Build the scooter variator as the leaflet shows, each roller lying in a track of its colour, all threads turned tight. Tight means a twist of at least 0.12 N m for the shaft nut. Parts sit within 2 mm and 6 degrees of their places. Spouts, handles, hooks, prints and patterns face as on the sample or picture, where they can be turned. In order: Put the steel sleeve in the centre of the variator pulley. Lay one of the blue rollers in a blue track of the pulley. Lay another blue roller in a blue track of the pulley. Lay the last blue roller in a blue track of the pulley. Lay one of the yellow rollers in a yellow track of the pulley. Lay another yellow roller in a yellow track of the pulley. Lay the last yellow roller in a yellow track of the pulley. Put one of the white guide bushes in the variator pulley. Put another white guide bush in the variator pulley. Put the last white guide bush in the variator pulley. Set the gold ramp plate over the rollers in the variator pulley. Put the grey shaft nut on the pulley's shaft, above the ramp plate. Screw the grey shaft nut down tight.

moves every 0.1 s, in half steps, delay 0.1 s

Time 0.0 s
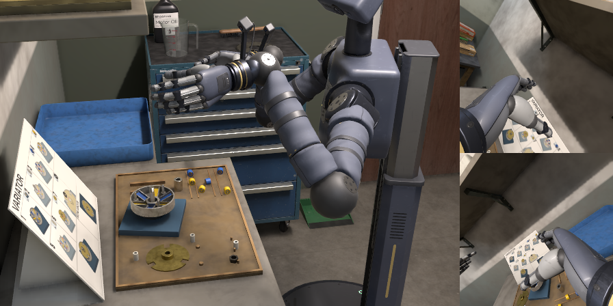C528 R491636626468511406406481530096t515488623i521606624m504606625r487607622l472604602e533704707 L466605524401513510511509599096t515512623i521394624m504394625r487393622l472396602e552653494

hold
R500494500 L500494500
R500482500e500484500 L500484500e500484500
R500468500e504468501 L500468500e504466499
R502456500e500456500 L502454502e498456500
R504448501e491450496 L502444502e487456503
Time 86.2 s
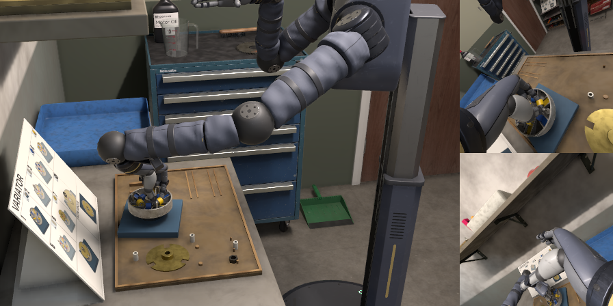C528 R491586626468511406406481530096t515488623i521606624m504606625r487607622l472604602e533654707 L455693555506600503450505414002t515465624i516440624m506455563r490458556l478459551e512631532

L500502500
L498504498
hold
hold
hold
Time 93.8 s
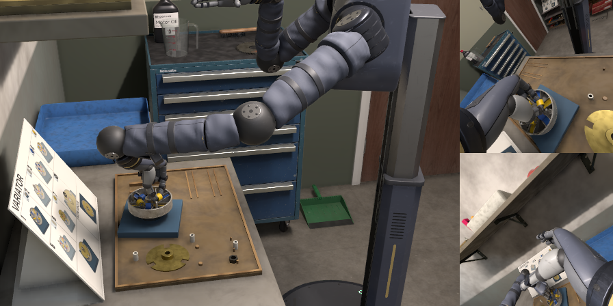C528 R491586626468511406406481530096t515488623i521606624m504606625r487607622l472604602e533654707 L454690554506600503451505413002t515465623i516440625m507455563r490457556l478458551e512631531

L500510500
L500510500
L500508500
L500504502
L501502504
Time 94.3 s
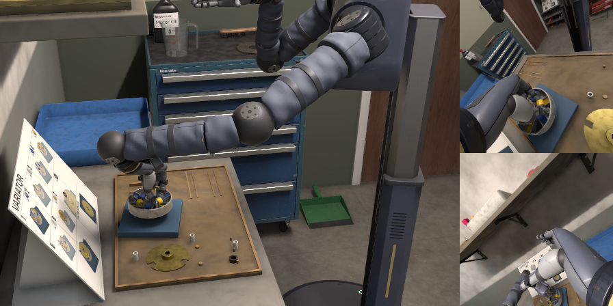C528 R491586626468511406406481530096t515488623i521606624m504606625r487607622l472604602e533654707 L454693554506600503451505413002t515465623i516440625m507455563r490457556l478458551e512631532

L503502505
L504502503
L502502502
L500504500
L498504498
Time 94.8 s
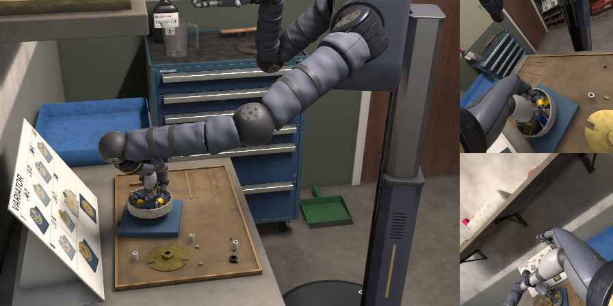C528 R491586626468511406406481530096t515488623i521606624m504606625r487607622l472604602e533654707 L455694555506600502451505413002t515465623i516440625m507455563r490457556l478458551e512632532

hold
L500500500
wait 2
Lt501494499i501505499
Lt500499500i500501500
Lt500501500i500499500
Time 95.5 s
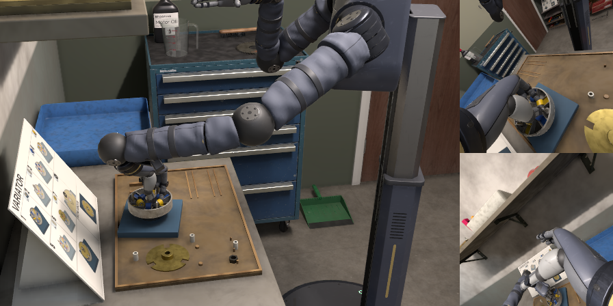C528 R491586626468511406406481530096t515488623i521606624m504606625r487607622l472604602e533654707 L455694555506600502451505413002t515465623i516440625m507455563r490457556l478458551e512632533

Lt500502500i500499500
hold
hold
L500498500
L500496500
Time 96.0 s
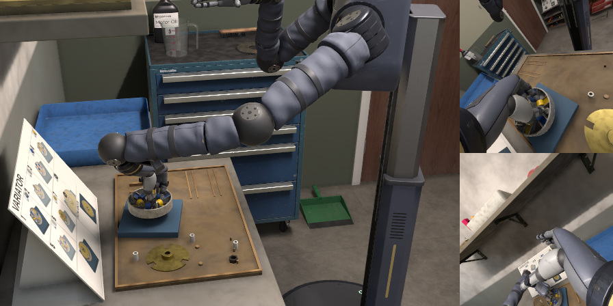C528 R491586626468511406406481530096t515488623i521606624m504606625r487607622l472604602e533654707 L455694555506600502451505413005t515467624i516439625m507455563r490457556l478458551e512632533

L500488502
L502478502
L501468496500498502500
L497460483503490505500e515484468
L494466468506482511500e528486455
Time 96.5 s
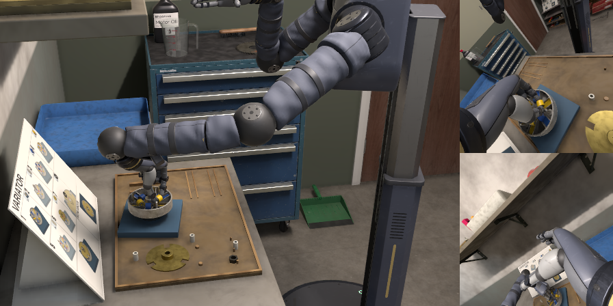C528 R491586626468511406406481530096t515488623i521606624m504606625r487607622l472604602e533654707 L455690555505600502452504413005t515467624i516439625m507455563r490457556l478458551e513631530

L492486451507472518500e541496447
L491506443506464522500
L491514445505460524500
L490518449503458525500
L492520451501456527500t500501500i500499500m500500502r500502502l500501501
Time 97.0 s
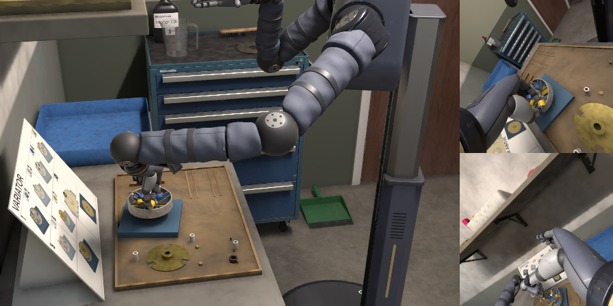C528 R491586626468511406406481530096t515488623i521606624m504606625r487607622l472604602e533654707 L451687542487599506477503403005t515467624i516439625m507455563r490457556l478458551e525630516

L491522453500456529500t500502500m500501507r500502506l501502505
L491522453496458528500i499498500m499500506r500500505l500501504
L491522453494458527500t500502500m499500503r500500503l501502504
L491524455493462525500m500502504r500500502l501502503
L490526457494466521500m500501504l501501503e536498483
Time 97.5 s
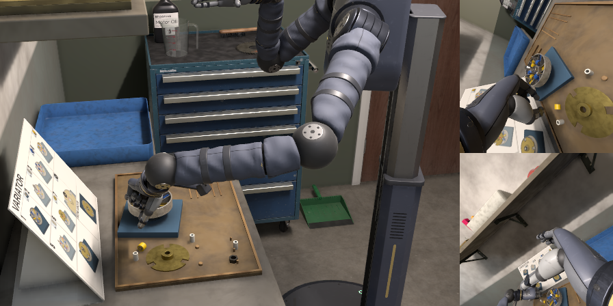C528 R491586626468511406406481530096t515488623i521606624m504606625r487607622l472604602e534654707 L448693529462592494517501402008t515469624i515436625m506456568r490459561l478460555e543631505

L489528463494472517500t500501501m500501504r500500502e524498491
L491528472496480511500r500500502
L495528485496488507500m500499502l500500501
L499524494r500500502l500500501
L500516498
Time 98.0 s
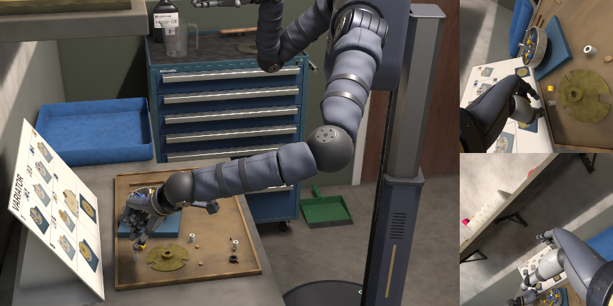C528 R491586626468511406406481530096t515488623i521606624m504606625r487607622l472604602e534654707 L445700519453586480539500408009t515471625i515436625m506458573r490459564l479461558e549632503

L500508500r500501501
hold
hold
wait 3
L500494500t500502500i500498500
L500490500500498500500
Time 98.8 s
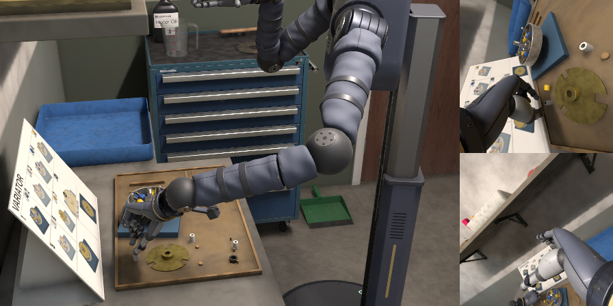C528 R491586626468511406406481530096t515488623i521606624m504606625r487607622l472604602e534654707 L445703519453586480540500408009t515471625i515436625m506457574r490460566l479461559e549634504

L500490502500492500500i500498500
L501492504500482498500
L500494508503470496500
L498496510503460496500
L498498510502458498500e503498496
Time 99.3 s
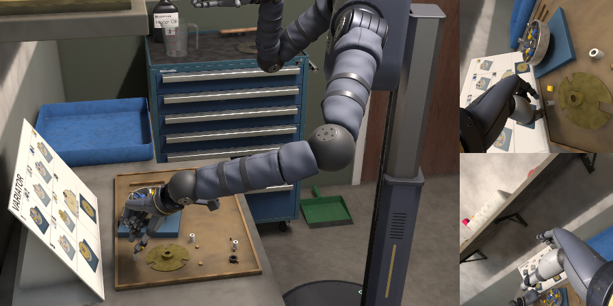C528 R491586626468511406406481530096t515488623i521606624m504606625r487607622l472604602e534654707 L445701520457587474552500414012t514473625i515434625m506457574r490460566l479461559e550630502

L498498512504456499500e509522508
L498500510505452497500e511538517
L496498507505446497500e505550526
L496498507504442499500e501558535
L495498505504442501500e496558542
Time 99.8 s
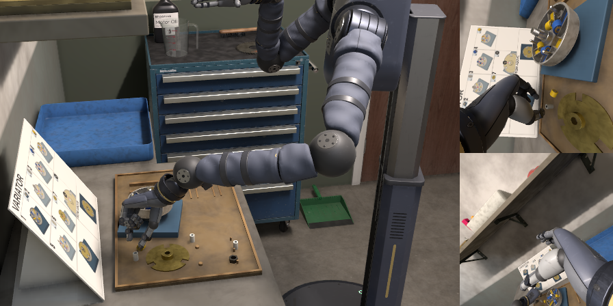C528 R491586626468511406406481530096t515488623i521606624m504606625r487607622l472604602e533654707 L445700522474589462583501444012t514473625i515434625m506457574r490460566l479461559e551637505

L497500505504442501500
L497500505504442499500
L495500505504442501500
L495500505504444501500
L497500504504444501500
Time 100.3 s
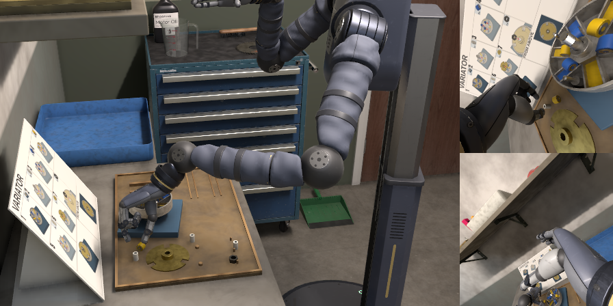C528 R491586626468511406406481530096t515488623i521606624m504606625r487607622l472604602e534654707 L445700523496591458600502496012t514473625i515434625m506457574r490460566l479461559e547651518

L497500504504444501500
L497500505504444503500
L497500505504444503500
L497502504504444503500
L497500504501444504500
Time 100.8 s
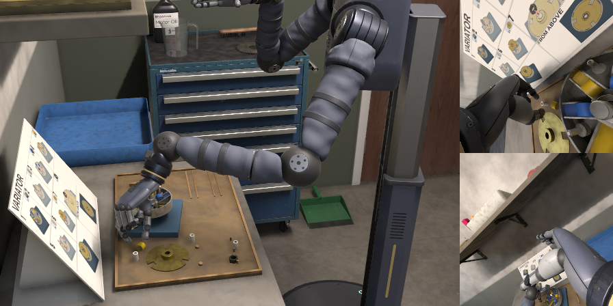C528 R491586626468511406406481530096t515488623i521606624m504606625r487607622l472604602e533654707 L445700524515593466588503548012t514473625i515434625m506457574r490460566l479461559e538658532

L499500504501444504500
L501500504501446504500
L501500504501452504500
L499500504502458502500
L500504508500470502500
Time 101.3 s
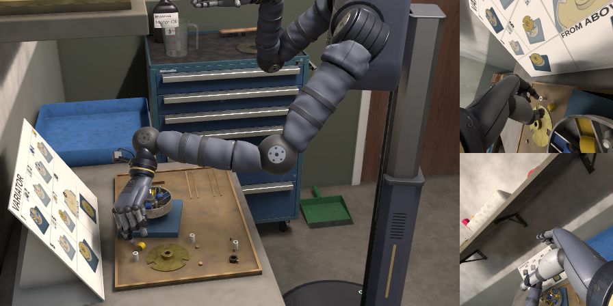C528 R491586626468511406406481530096t515488623i521606624m504606625r487607622l472604602e533654707 L445701526526594479552505585012t514473625i515434625m506457574r490460566l479461559e526657546

L501508515500482502500
L503508513
L501506506500498500500
L502506500
L500502500
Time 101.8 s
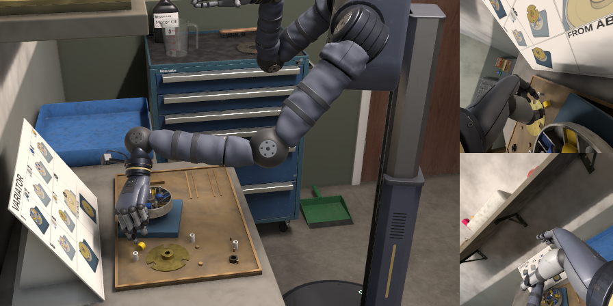C528 R491586626468511406406481530096t515488623i521606624m504606625r487607622l472604602e534654707 L446703529528595484538505593012t514473625i515434625m506457574r490460566l479461559e523656551

hold
hold
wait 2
L500506500
L500512500500502500500
L498520500
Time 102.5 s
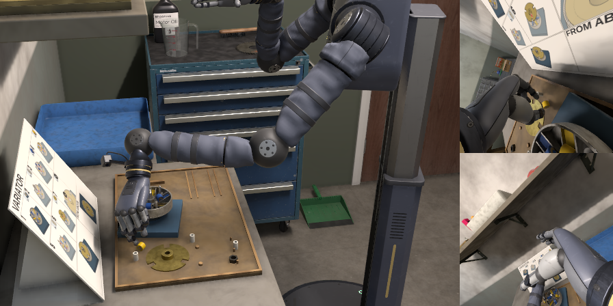C528 R491586626468511406406481530096t515488623i521606624m504606625r487607622l472604602e534654707 L446704529528595484538505592012t514473625i515434625m506457574r490460566l479461559e522656551

L498524500500502500500
L498518500
L500510500
L500504500
hold
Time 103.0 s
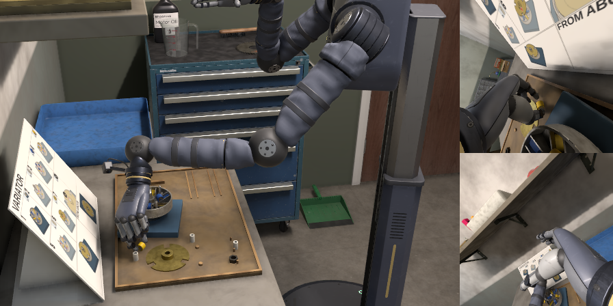C528 R491586626468511406406481530096t515488623i521606624m504606625r487607622l472604602e534654707 L445708529528595483539505592012t514473625i515434625m506457574r490460566l479461559e522656552

hold
Lt500493500i500505500
hold
Lt500493500i500505500
Lt501494499i501505500
Li501505500
Li501504499
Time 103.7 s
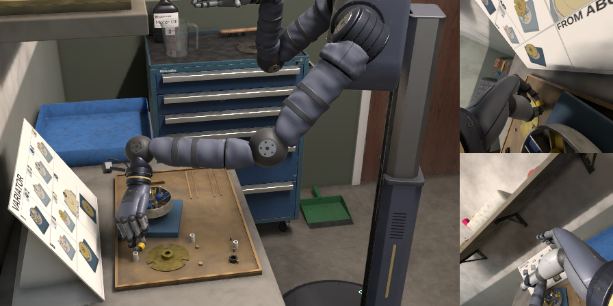C528 R491586626468511406406481530096t515488623i521606624m504606625r487607622l472604602e534654707 L445708529528595483539505592003t515466625i515439626m506457574r490460566l479461559e522656552

Lt501492497i501508497m500500497r500499498l500499498
Lt501488496i501511496r500500497l501500497
L500498500m500500497l501500497
L500496500t501488496i502511496m500500497r500500497l501499498
L500486500m500500497r500500497l500500498
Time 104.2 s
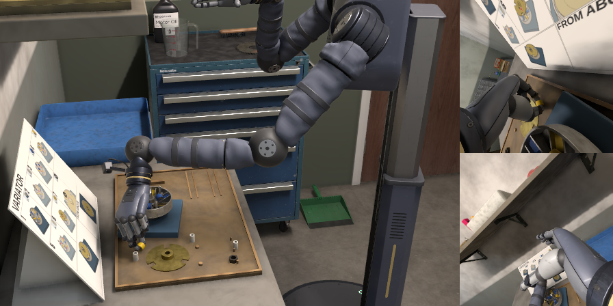C528 R491586626468511406406481530096t515488623i521606624m504606625r487607622l472604602e534654707 L445708529528595483539505592001t515465624i516440625m506456571r491460563l479461556e522656552

L500472500m500500497l500500498e501496486
L502454502500502502500m500500497r499500497l500500498
L504434509502504502500
L513424527503506505500m500500497r500499497l500499498
L522424553505510507500
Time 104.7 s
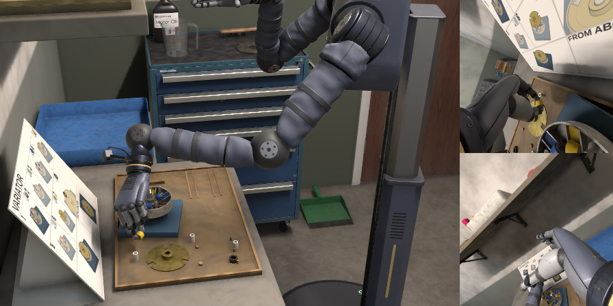C528 R491586626468511406406481530096t515488623i521606624m504606625r487607622l472604602e533654707 L445698529526595483541505591001t515464624i516440625m507456567r490460559l479460553e523656549

L530436573504512509500m500500497r500499498
L532452584504512509500m500499498r499499499l500499499
L530474582503510505500
L526494571504506503500
L517510546504504503500m500500499r500498499
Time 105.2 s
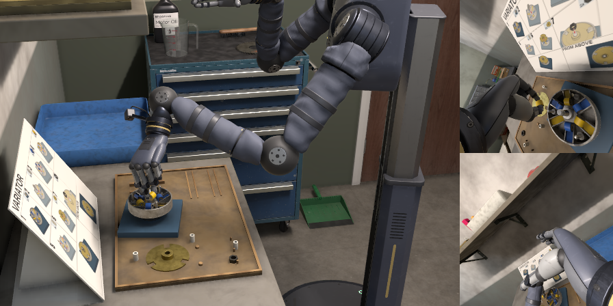C528 R491586626468511406406481530096t515488623i521606624m504606625r487607622l472604602e533654707 L453683548517597484549506587001t515464624i516440625m507455563r490459557l478459551e529661550

L508522520
L501522504
L500516500e503500495
L500508500
hold
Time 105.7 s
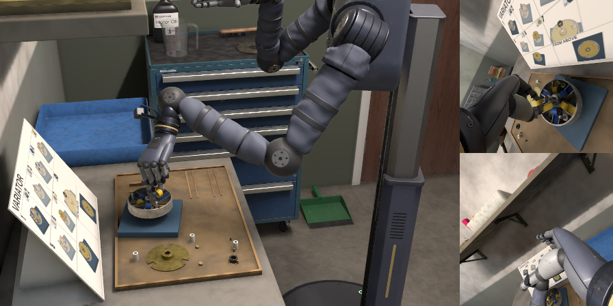C528 R491586626468511406406481530096t515488623i521606624m504606625r487607622l472604602e533654707 L455687554515598485551505586001t515464624i516440625m507455562r490457556l478459551e532664553

hold
L500500500
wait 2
L500502500
L500504502
L499508504
L499510504
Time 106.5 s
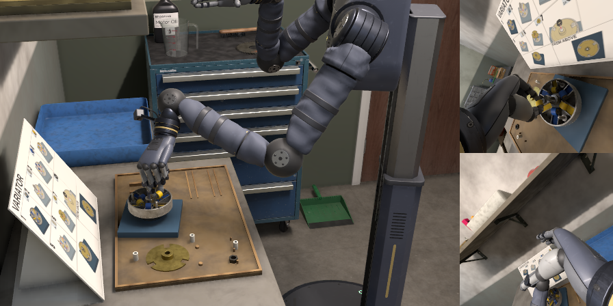C528 R491586626468511406406481530096t515488623i521606624m504606625r487607622l472604602e533654707 L455688555515598486551505586001t515464624i516440625m507455562r490457556l478459551e532664553

L501510504
L502510502
L500510500
L500510500
L500508500
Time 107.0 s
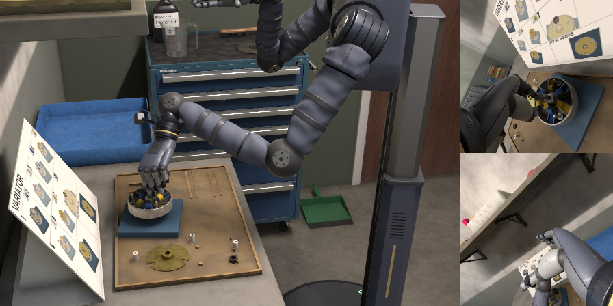C528 R491586626468511406406481530096t515488623i521606624m504606625r487607622l472604602e533654707 L455691555516598485551505586001t515464624i516440625m507455562r490457556l478459551e532664553

L500508500
L500508500
L500506500
L500504500
L498502498t502489497
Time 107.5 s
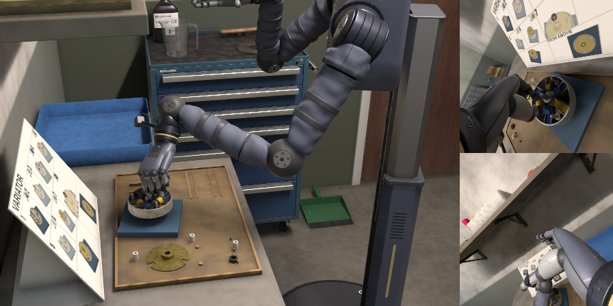C528 R491586626468511406406481530096t515488623i521606624m504606625r487607622l472604602e533654707 L455693555515598485551505586001t515464624i516440625m507455562r490457556l478459551e533665554

L499502496
L497502495
L498502498
L500504500
L502504502
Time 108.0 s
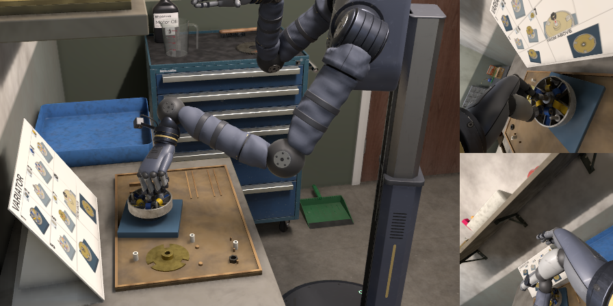C528 R491586626468511406406481530096t515488623i521606624m504606625r487607622l472604602e533654707 L454694555516598486551505586002t515465625i516441625m507455562r490457556l478459551e533665553

hold
hold
L500500500
hold
Lt501494498i500505498
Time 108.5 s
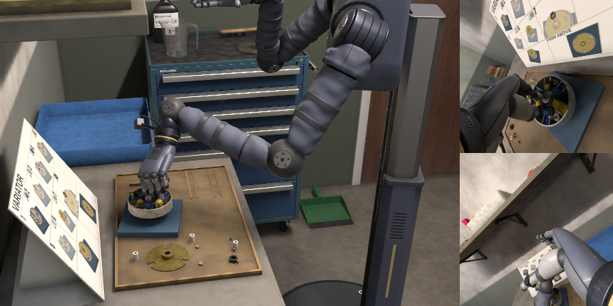C528 R491586626468511406406481530096t515488623i521606624m504606625r487607622l472604602e533654707 L454694555515598485551505586002t515465625i516441625m507455562r490457556l478459551e533665554

Lt500501500i500501500
Lt500502500i500499500
Lt500503500i500497500
hold
hold
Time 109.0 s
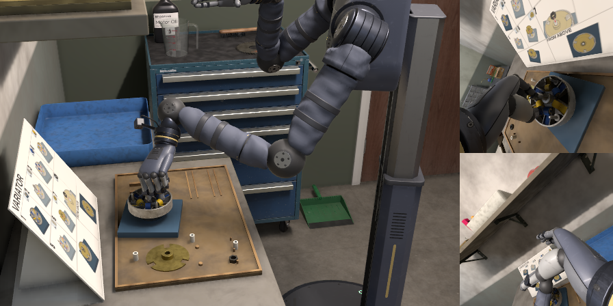C528 R491586626468511406406481530096t515488623i521606624m504606625r487607622l472604602e533654707 L454694555515598485551505586005t515468624i516439625m507455562r490457556l478459551e533665554

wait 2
Lt501501500
hold
L500498500i500498500
L500492500
L500480500
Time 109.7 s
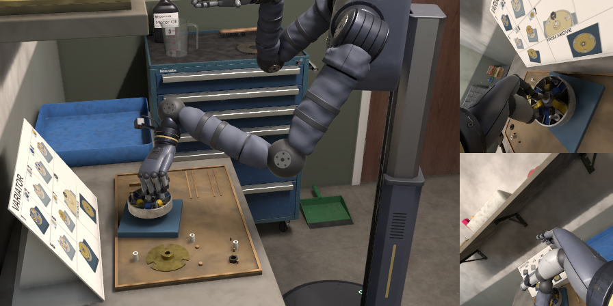C528 R491586626468511406406481530096t515488623i521606624m504606625r487607622l472604602e533654707 L454694555515598485551505586006t515468624i516438625m507455562r490457556l478459551e533665554

L502466498500502500500t500501500i500501500m500500501
L514458493498508498500m500501505r500502503l500500503
L530458484498518498500m500501506r500503504l500501503
L550476473497528495500m500501508r500502506l501502506
L564496466495536493500r500501503
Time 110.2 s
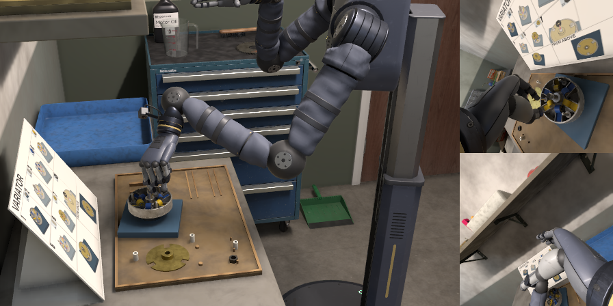C528 R491586626468511406406481530096t515488623i521606624m504606625r487607622l472604602e533654707 L457685553515598484557505582007t515469624i516437625m507456567r490459559l478459553e534664549

L568508465496540491500m499500505r500500502l500500503
L566514468496542491500r500500502l500500502e579492420
L563516472494546491500
L561516472491546492500r500500502
L561516470491546494500r500500502l501500501
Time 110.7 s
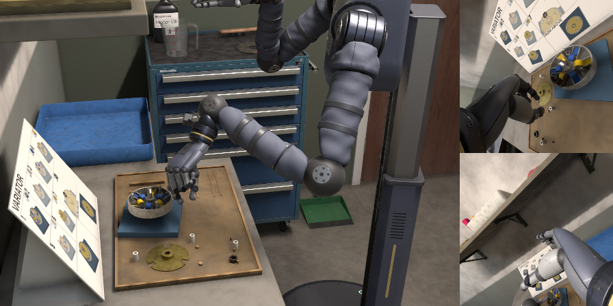C528 R491586626468511406406481530096t515488623i521606624m504606625r487607622l472604602e533654707 L475687544514595473584503554007t515469624i516438625m506457574r490460564l478461559e555663529

L563516470493546494500r500500502
L563516470493544494500
L564518468491544496500
L563520470491540496500
L560524473493536496500
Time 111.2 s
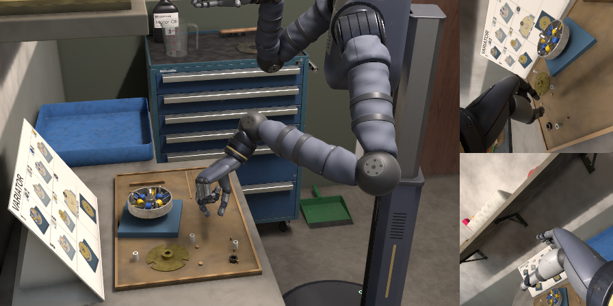C528 R491586626468511406406481530096t515488623i521606624m504606625r487607622l472604602e533654707 L492691535504592461599502513007t515469624i516438625m506457574r490460566l479461560e579648508

L549532477494530499500
L538536481496522499500e538454483
L520534490498512500500e520480494
L507530497
L502522500
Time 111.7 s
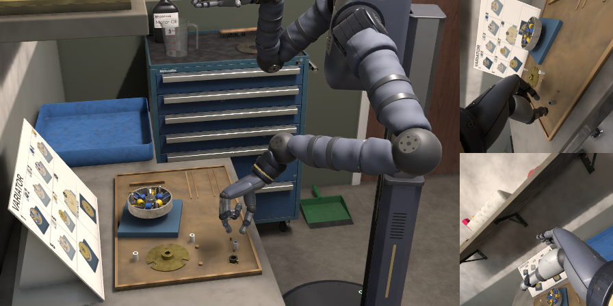C528 R491586626468511406406481530096t515488623i521606624m504606625r487607622l472604602e533654707 L503699529494590456599501488007t515469624i516438625m506457574r490460566l479461560e592632501

L500510500
L500504500
hold
hold
hold
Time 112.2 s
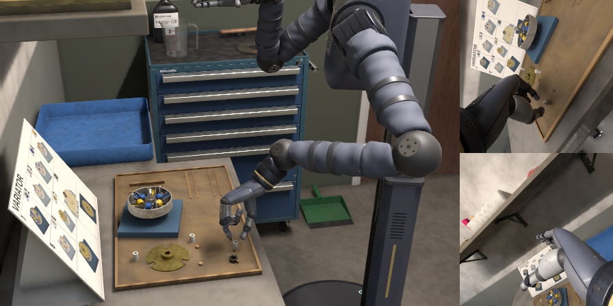C528 R491586626468511406406481530096t515488623i521606624m504606625r487607622l472604602e533654707 L503702529495590457599500489007t515469624i516438625m506457574r490460566l479461560e592634502

hold
L500506502t500502500i499497500
L499512504
L500520502t500502500
L500524502498502498500
L500518500
L500510500500500500500
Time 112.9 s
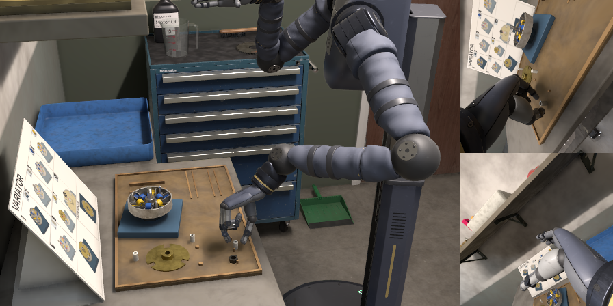C528 R491586626468511406406481530096t515488623i521606624m504606625r487607622l472604602e533654707 L503706530495590456599500488010t515471624i515435625m506457574r490460566l479461560e592637503

hold
hold
hold
Lt500495500i500503501
hold
Lt500495500i500504500
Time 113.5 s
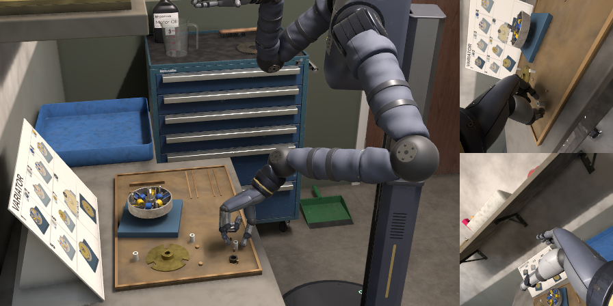C528 R491586626468511406406481530096t515488623i521606624m504606625r487607622l472604602e533654707 L503708530495590456599500488009t515471624i515435625m506457574r490460566l479461560e592638504

Lt500496500i501507500
Lt500496500
Lt500496500i501506500
Lt500498499i500504499
Lt501493498i501507497m500500498r500500498l500500498
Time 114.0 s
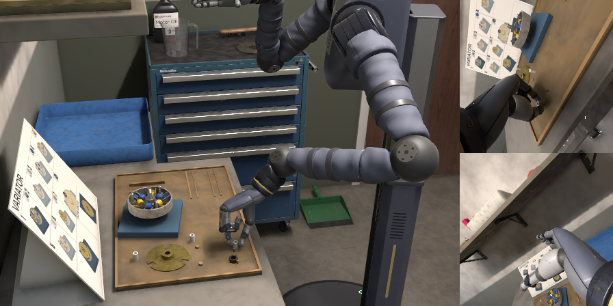C528 R491586626468511406406481530096t515488623i521606624m504606625r487607622l472604602e533654707 L503708530495590456599500488001t515465625i516442626m506457574r490460566l479461560e592638504

Lt501491497i501509497m500500497r500500497
Li501508497r500500497l501500497
Lt501490497i501509497m500500497r500500497
L500496500m500500497r500500497l501500498
L500484500m500500497r500500497l500500498
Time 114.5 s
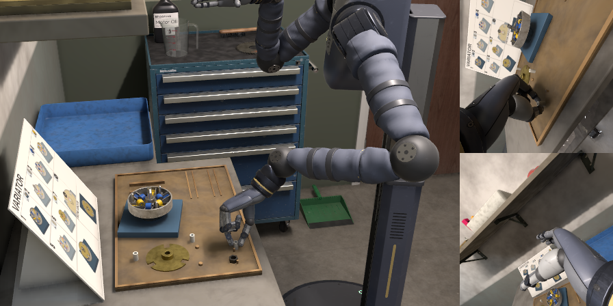C528 R491586626468511406406481530096t515488623i521606624m504606625r487607622l472604602e533654707 L503708530495590456599500488000t515465624i516443626m506456571r490460562l479461557e592638504

L500470500
L493454507498502500500m500500497r500499497l500500498
L481436514498506500500e470470478
L461434531500510498500m500500497r500499498l500499498e447478479
L437444550500514500500e425508495
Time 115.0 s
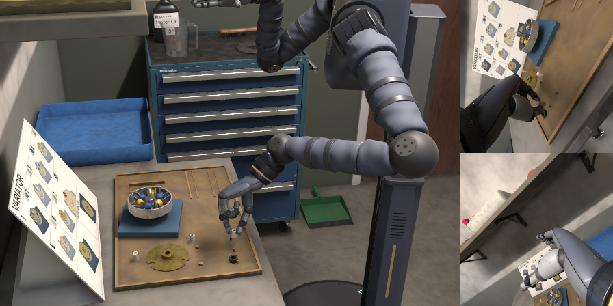C528 R491586626468511406406481530096t515488623i521606624m504606625r487607622l472604602e533654707 L501698531494589456599500486000t515465624i516443626m506456566r490459558l479460554e589633500

L418458563500516500500t502491497m500500497r499499499l500499498e416540514
L411468568500518500500
L410474572502520500500
L410474572502522500500i501508497m500499499r500499499l500499499
L412474570502520500500
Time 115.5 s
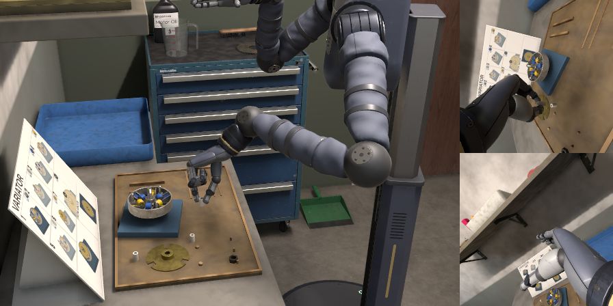C528 R491586626468511406406481530096t515488623i521606624m504606625r487607622l472604602e533654707 L480687548488590457596499471000t515465624i516443626m506456563r490458557l478459551e567643505

L415476566502518502500
L423482560502516502500
L435490550502510502500
L454500538502506500500
L476514520
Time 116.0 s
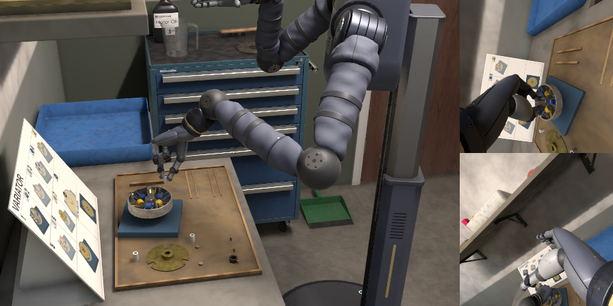C528 R491586626468511406407481530096t515488623i521606624m504606625r487607622l472604602e533654707 L458682565481590460590499456001t515465624i516443625m506455562r490458556l478458551e546652520

L493518507
L500514502500500502500
L500506500
L500502500
hold
